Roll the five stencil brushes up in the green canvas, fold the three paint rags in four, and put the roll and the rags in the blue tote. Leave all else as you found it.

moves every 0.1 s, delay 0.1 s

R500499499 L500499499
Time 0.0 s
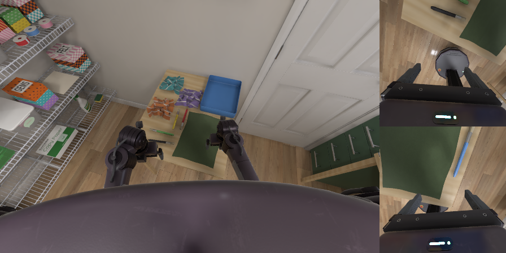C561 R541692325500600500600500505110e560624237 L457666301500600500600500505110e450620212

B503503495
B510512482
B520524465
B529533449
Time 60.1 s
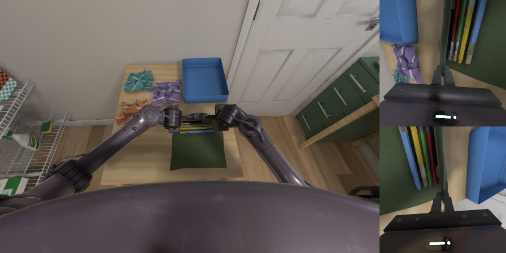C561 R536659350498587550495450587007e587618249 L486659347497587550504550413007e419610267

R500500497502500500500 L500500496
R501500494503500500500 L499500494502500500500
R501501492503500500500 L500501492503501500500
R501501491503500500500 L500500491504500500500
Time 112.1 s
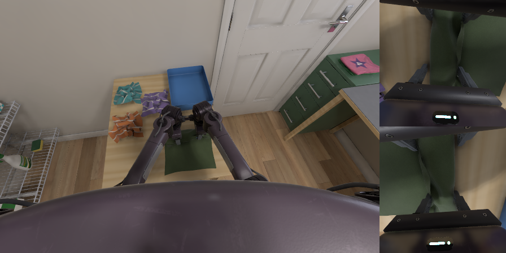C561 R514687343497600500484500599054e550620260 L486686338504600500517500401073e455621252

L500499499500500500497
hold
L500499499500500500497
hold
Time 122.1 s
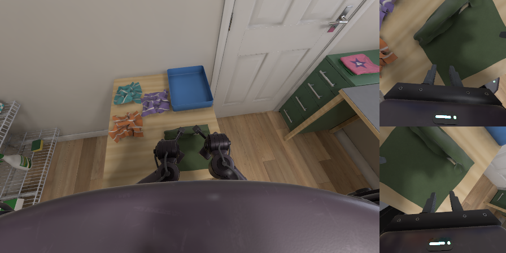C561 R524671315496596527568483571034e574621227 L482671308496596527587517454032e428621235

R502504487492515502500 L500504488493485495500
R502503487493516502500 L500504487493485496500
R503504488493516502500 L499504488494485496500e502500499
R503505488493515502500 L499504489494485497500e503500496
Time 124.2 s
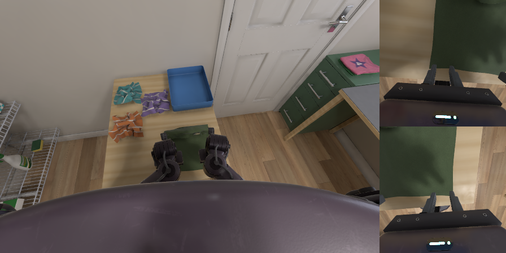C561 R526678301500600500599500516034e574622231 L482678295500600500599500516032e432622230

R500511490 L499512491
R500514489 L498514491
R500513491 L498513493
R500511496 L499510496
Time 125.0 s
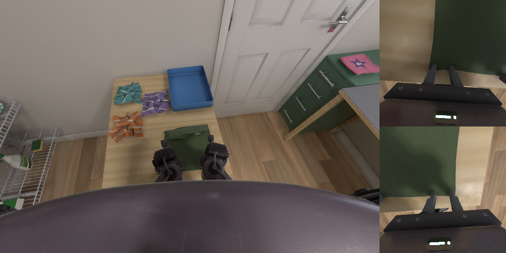C561 R527687296500600500599500516034e566621223 L481687291500600500599500516032e443622219

R500501499500500500497
R500501500500500500496
R500501500500500500508
hold
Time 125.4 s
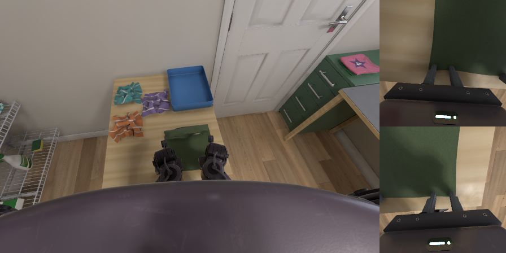C561 R527687297500600501599500516031e566621223 L481687291500600500599500516032e443622220

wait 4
R500501499500500500497 L500501499500500500497
L501501499
R499501499 L502501500
R498501498 L502501500
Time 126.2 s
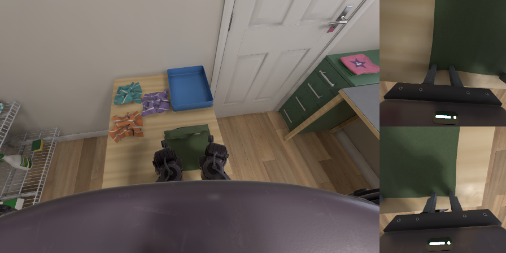C561 R527687297500600501599500516029e566621223 L482687292500600500599500516029e443622220

R497501498500500500497 L502501499500500500497
R496501498 L503501499
R497501499499500500497 L504501499500500500497
R497501498 L504501499
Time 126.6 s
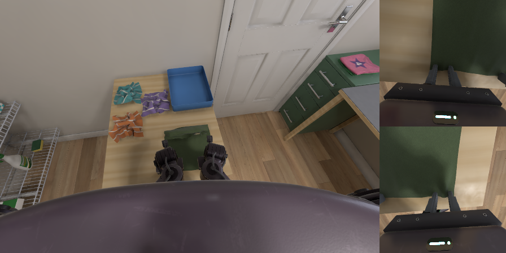C561 R525687297500600500599500516023e566622224 L483687292500600501599500516023e443622221

R497501498500500500497 L503501499499500500497
R497501498 L503501499
R498501498500500500497 L502501499500500500497
hold
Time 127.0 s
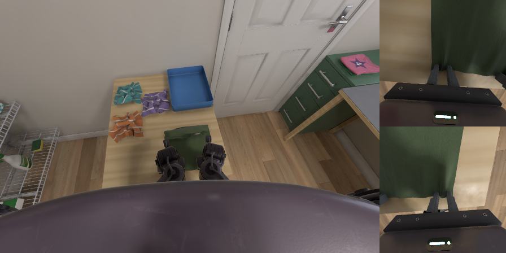C561 R524687297500600500599500516017e566622224 L484687292500600500599500516017e443622222

R500501499500500500497 L500501499500500500497
hold
R500501499500500500497 L500501499500500500497
hold
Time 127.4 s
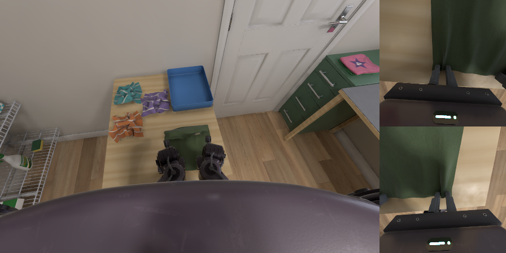C561 R524687297500600501599500516011e566622224 L484687292500600500599500516011e444622222

R500501499500500500497 L499501499500500500497
hold
L500501499500500500497
hold
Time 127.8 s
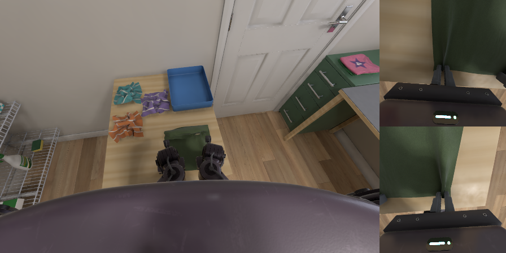C561 R524687297500600501599500516009e566622224 L484687292500600500599500516002e444622221

hold
hold
Le494499496
Le489498494
Le490498493
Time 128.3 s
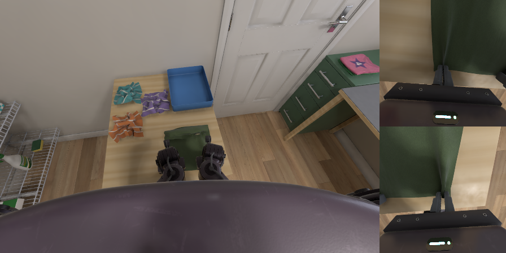C561 R524687297500600501599500516009e566622224 L484687292500600500599500516002e441622221

Le492498493
hold
Le494498494
hold
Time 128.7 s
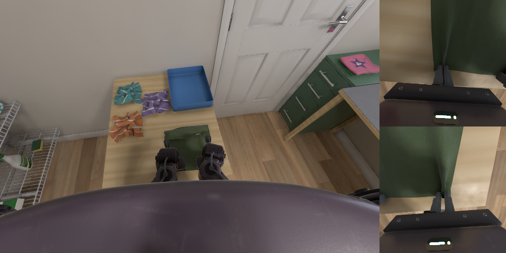C561 R524687297500600501599500516009e566622224 L484687292500600500599500516002e438621219

Le495498495
hold
Re507499497
hold
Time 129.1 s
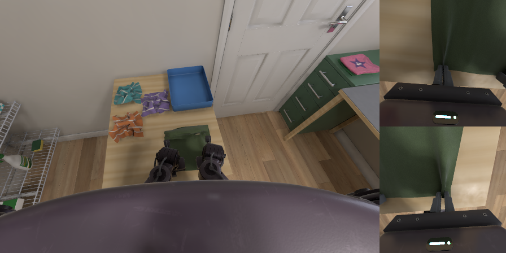C561 R524687297500600501599500516009e567622224 L484687292500600500599500516002e436621217

Re508498495
Re509497493
hold
Re504498496
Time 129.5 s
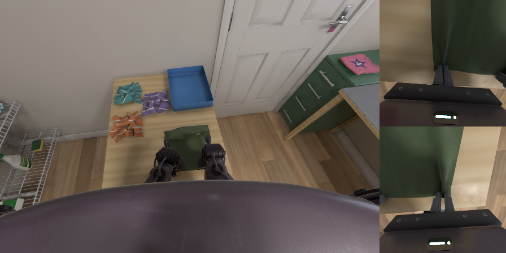C561 R524687297500600501599500516009e570621222 L484687292500600500599500516002e436621217

hold
Re504498497
hold
hold
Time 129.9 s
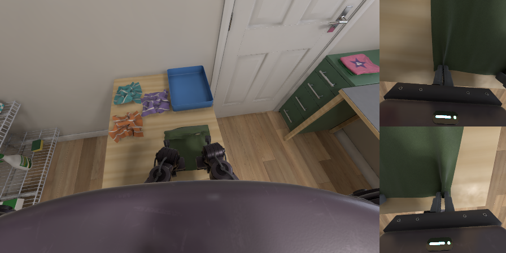C561 R524687297500600501599500516009e572620221 L484687292500600500599500516002e436621217

R501496499 L499497499
R501490500 L499491500
R500483501e498500499 L500483502
R500478502e496500499 L500478503
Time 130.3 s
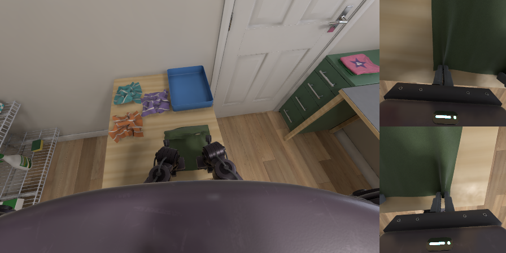C561 R524684297500600501599500516009e572620221 L484683292500600500599500516002e435621218

R501474503 L500477503e495500503
R499475505 L500477505501500500500
R498475508501499500500 L499476508502500500500
R499474512503500500500 L498475512503500500500
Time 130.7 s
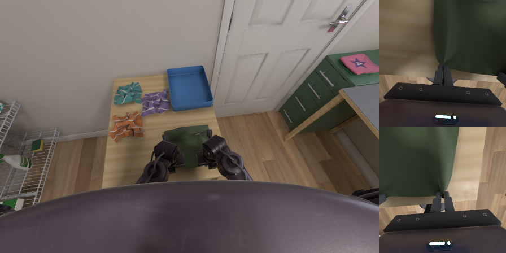C561 R524674299500600501599500516009e570620221 L484674294500600501599500516002e432621221

R498474515504500500500 L498476514503500501500
R498476517504500501500 L499477516503500501500
R498477518503500501500 L498478517503500501500
R497478519503500500500 L497479517504500500500
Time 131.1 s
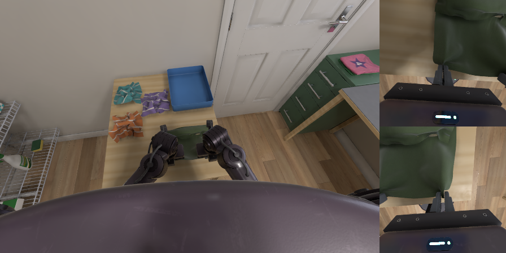C561 R523662307499600507599500516009e567622226 L483663302499600506599500516002e431622227

R496479519504500500500 L497480519504500500500
R497480520504500501500 L497481521504500501500
R497482522504500501500e486502517 L497483522503500501500
R497485524503500500500e483502519 L497486522503500500500
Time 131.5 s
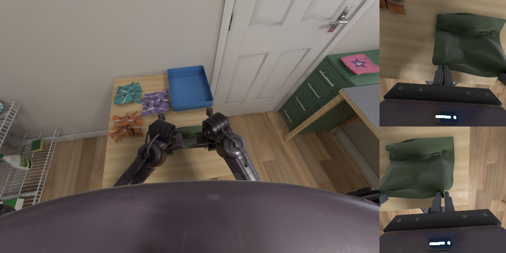C561 R521653316498599512599500516009e563623233 L481655311498599512599500516002e432622234

R497488525502500500500e482501520 L497489523503500500500
R496490525502500500500e482501521 L496491523502500501500
R496492526502500500500e483500522 L496492525502500501500
R496493527502500501500 L496493526502500500500
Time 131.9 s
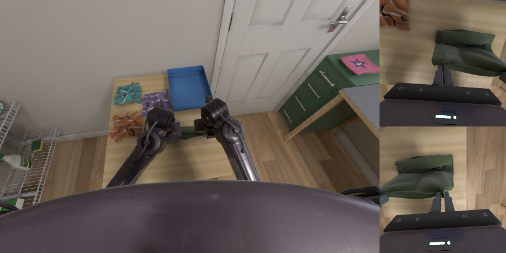C561 R520649328498599515599499516009e555624242 L480651322497599515599500516002e436623241

R496494527502500501500 L497493526502500500500
R497495527502500500500 L497495525
R496497526 L497497524501500500500
R496499525 L497499524
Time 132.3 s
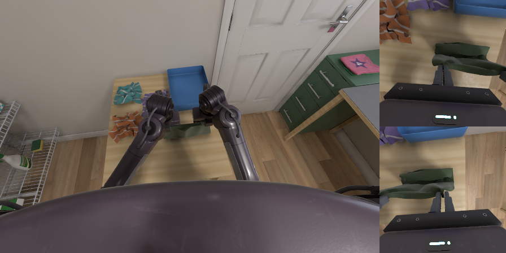C561 R518647340498599517599500516009e552622252 L478649333497599517599500516002e440622248

R496503525 L496503524
R496506526500500500500 L496506524500500500500
R497509526499500500500 L497509524499500500500
R497510525499500500500 L497510524
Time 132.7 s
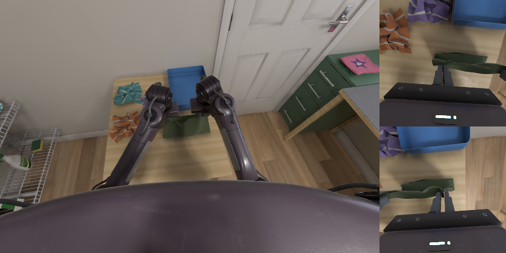C561 R516650352498599516599500516009e550620263 L476652345497599516599500516002e446621255

R497510523499500500500 L497510522499500500500
R497509519 L497508518
R498507513500500500500 L498506512
R499504508500500500500 L499504507500500500500
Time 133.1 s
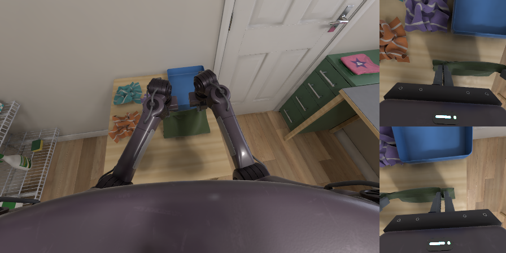C561 R515654360498599514599500516009e549616270 L475655352497599514599500516002e449619260

R500502503
R500500500
L500499499
hold
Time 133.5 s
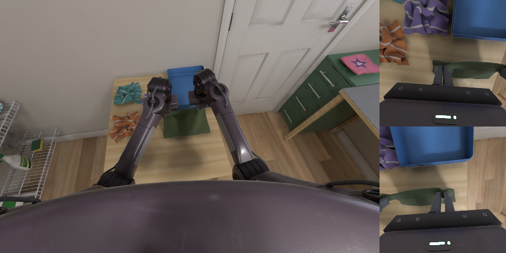C561 R514655362498599514599500516009e549616271 L475656354497599514599500516002e449619261

hold
R500501500 L500501501
R500503502499500500500 L499503502499500500500
R499506505 L499505504
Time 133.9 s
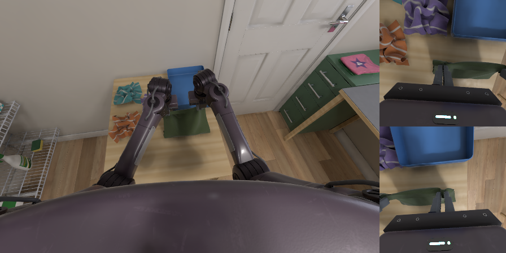C561 R514656362498599514599500516009e549616272 L475657355497599513599500516002e450618262

R499508507498500500500 L499507506499500499500
R499510508498500499500 L499509507498500499500
R498512509 L499511509498500500500
R499513510498500500500 L499512510498500500500
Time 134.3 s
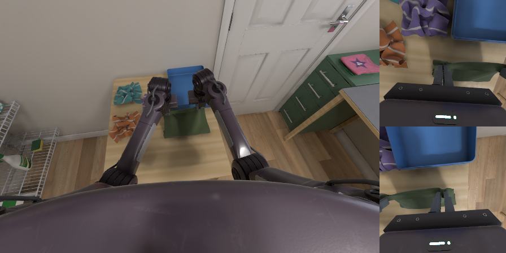C561 R514660366499599511599499516009e548613276 L474661357498599511599500516002e452617265

R499514510498500500500 L499512509
R498513509498500500500 L498512508499500499500
R499513507 L498513506498500499500
R499512506499500500500 L499512506498500500500
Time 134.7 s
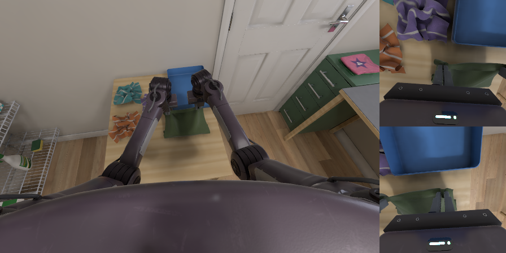C561 R513667371499600508599500516009e547609282 L473667362499600508599499516002e454615269

R499513504 L499512505
R499513504499500500500 L499513504499500500500
R499515503498500500500 L499514503
R499514503 L500514504499500500500
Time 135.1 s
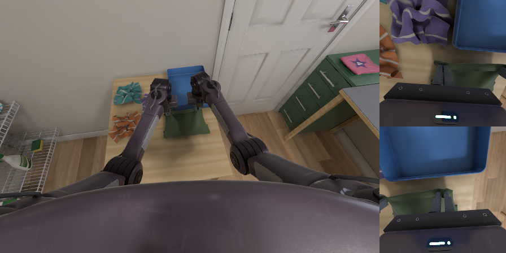C561 R513673373499600506599500516009e546606286 L473673364499600505599500516002e455612272

R500513502499500499500 L500513503499500500500
R501509501 L500510501499500499500
R500505500500500500500 L499506500
R500502499 L499502499500500500500
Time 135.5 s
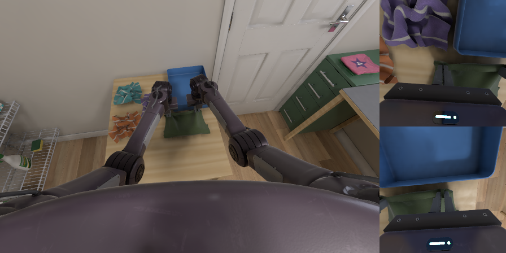C561 R512678374500600504599499516009e545603289 L473679366500600504599499516002e456611275

L500500499
hold
hold
hold
hold
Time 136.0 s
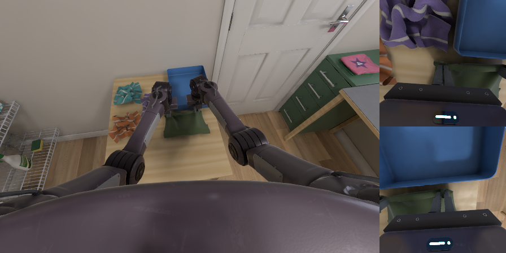C561 R512679374500600504599500516009e545603289 L473679366500600504599500516002e457611275

hold
R501498498
hold
R501499498
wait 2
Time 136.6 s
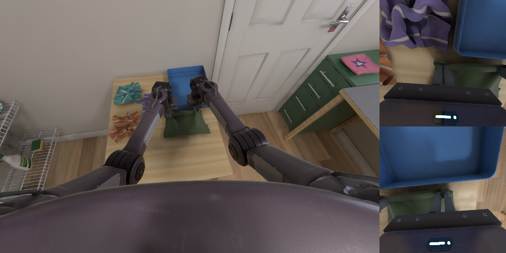C561 R513679374500600504599500516009e545603289 L473679366500600504599500516002e457611275

hold
R501501498499500500500 L500501498
R501503498 L500503498499500500500
R501505498499500500500 L499507498
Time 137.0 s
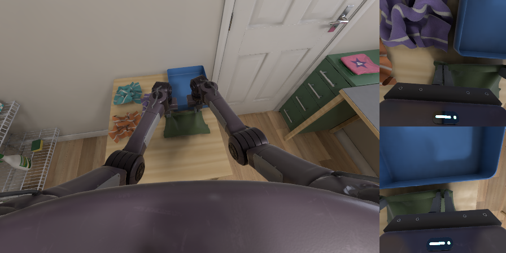C561 R513680374500600503599500516009e545602290 L473680366500600503599500516002e457610275

R501508497 L499508498499500500500
R501509497499500500500 L500509497498500500500
R501509497499500500500 L500509497
R501506497499500500500 L500507497499500499500
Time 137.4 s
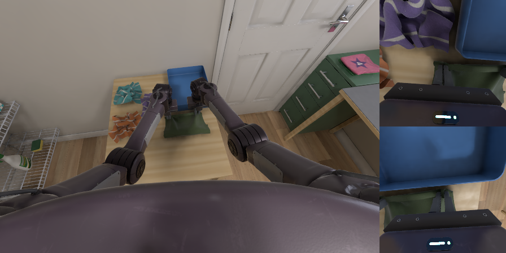C561 R513684374500600501599500516009e544599292 L473684365500600501599500516002e457609277

R501503497 L500504497
R501501497 L500501498500500500500
hold
hold
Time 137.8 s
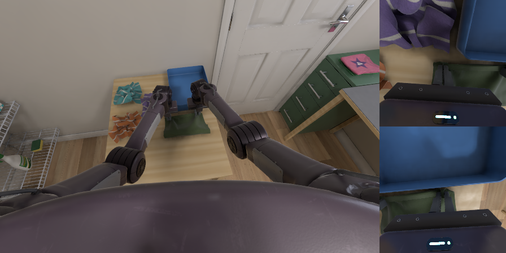C561 R513685373500600501599500516009e544599293 L473686365500600500599500516002e457609277

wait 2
R501498498500500500520 L498499499500500500526
R503498498 L497499498
R504499498 L496499498
R505499498 L495499498
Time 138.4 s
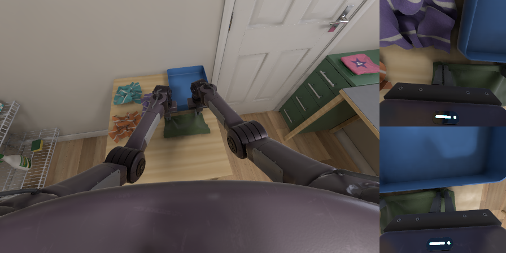C561 R514686373500600501599500516009e544599293 L472686365500600500599500516017e457609277

R504498498 L496499498
R504498498 L497499498
hold
hold
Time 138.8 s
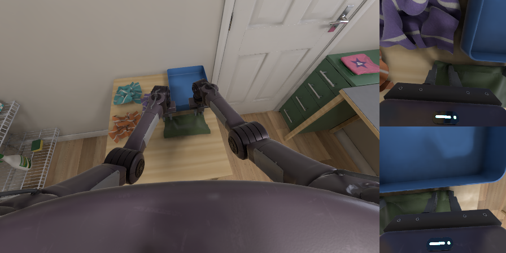C561 R515685374500600501599500516029e545599293 L470686365500600500599500516028e456609277

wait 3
R501498497 L500499498
hold
L499498498
hold
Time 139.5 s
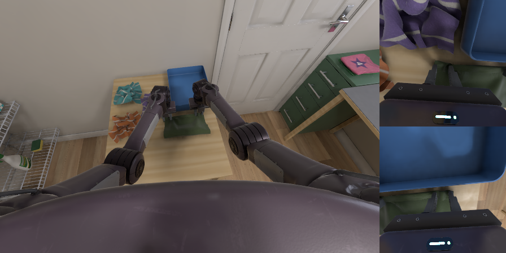C561 R515685373500600500599500516029e545600292 L470686364500600500599500516028e456610277

L500499498
R500497498
R501495499 L499496499
R502492500 L498492500
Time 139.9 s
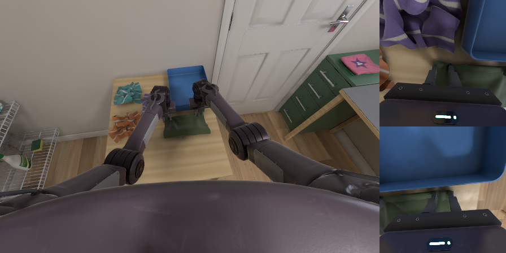C561 R515685373500600501599500516029e545600292 L470685364500600500599500516028e456610276

R503489500 L497489500
R503487499 L497487500
R504486497 L497486498
R505486495 L497486496
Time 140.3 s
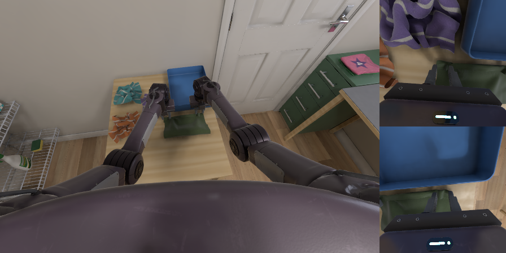C561 R517680374500600501599500516029e546602290 L469681365500600500599500516028e455611275

R506485493 L496486494
R506486491 L496486494
R505489492 L497488495
R503492495 L498492495
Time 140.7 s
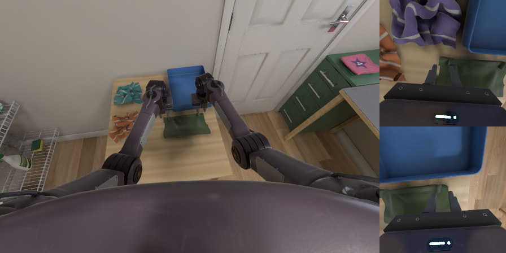C561 R519674371500600501599500516029e548607286 L467674363500600500599500516028e454612273

R502495497
hold
hold
hold
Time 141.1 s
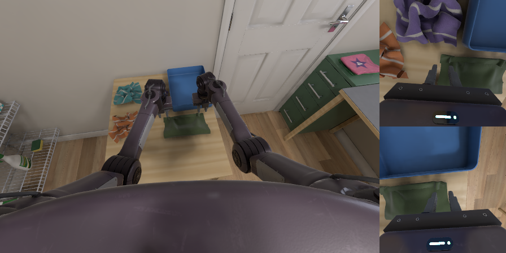C561 R520673371500600501599500516029e548607285 L467674362500600500599500516028e454613272

hold
hold
R499500499
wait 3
R500499498500499500540 L500498498500501500540
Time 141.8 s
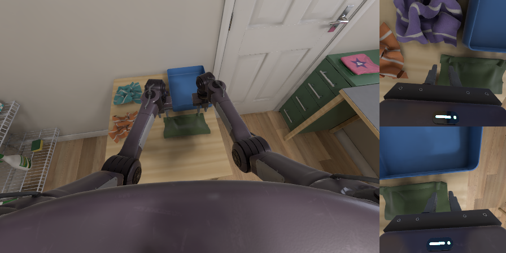C561 R519674371500600501599500516029e548607285 L467674362500600500599500516028e454613272

R499499497500497500540 L501498498500503500500
R499498496500495500540 L502499497500505500500
R499498495500493500535 L503499496500507500500
R499498494500490500500 L504498494500509500500
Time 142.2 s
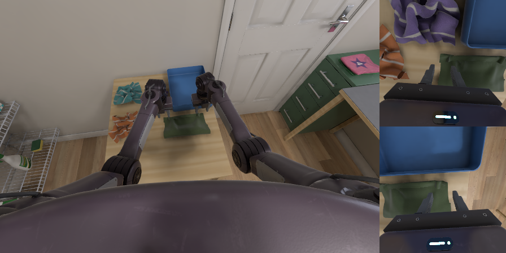C561 R519673370500600500597500523064e548607285 L468674361500600500600500509055e454613271

R498498493500488500500 L504497494501511500500
R498497492500487500500 L505498493501513500500
R497497491500486500500 L506498492500515500500
R497498490500484500500 L507497492500516500500
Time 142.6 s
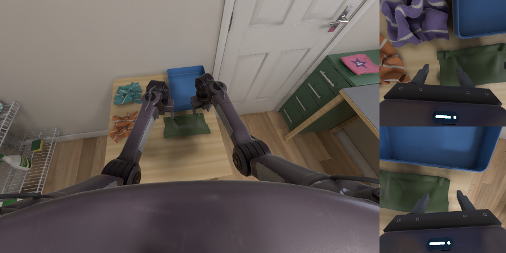C561 R518673367500600500590500544070e549609283 L471673359500600500599500486068e454615269

R497498490500483500500e502500501 L507497492500517500500
R497497490500483501500 L507498491500518499500
R497497489500482501500 L508498491500518499500
R496498488500481500500 L508498491500518500500
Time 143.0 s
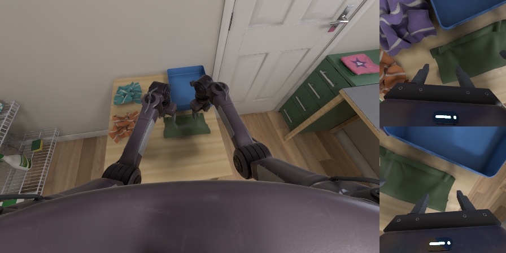C561 R516672363499600500576500565070e549610281 L473672356501600500593499463068e454616266

R496498489500482500500 L507497491500518500500
R497498489500482500500 L507497491500518500500
R497498489500482500500 L507498491500518500500
R497498490500483501500 L507499491500517499500
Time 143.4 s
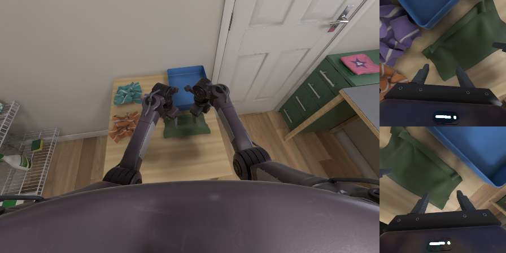C561 R515671358499600500555500583070e549612278 L477671352501600500579499439068e455617264

R497498490500484501500 L507499491501516499500
R497499490500484500500 L506499492501516500500
R498499491500485500500 L505499492500515500500
R498501491500485500500 L505501492500515499500
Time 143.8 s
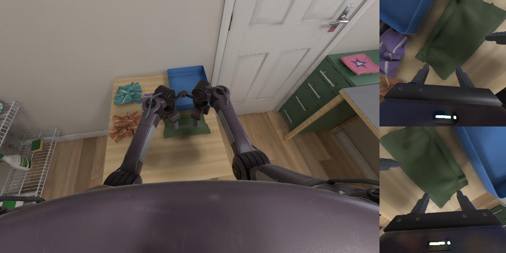C561 R514671354498600500531500595070e549613277 L480671349502600500560499420068e455618262

R498502490500485500500 L506502492500515499500
R498503489500484501500 L507503492501516500500
R497505489500484501500 L507504491501517500500
R497506489500484500500 L506506491500516499500
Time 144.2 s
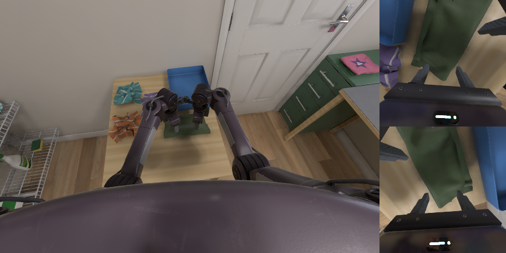C561 R512673351498600500510500600070e549614275 L482673346502600501541500409068e455619259

R498505490500485500500 L505506492500515499500
R498505492500486501500 L505505493501513500500
R498504493500488501500 L504504494501511500500
R499502494500492500500 L503503495500508500500
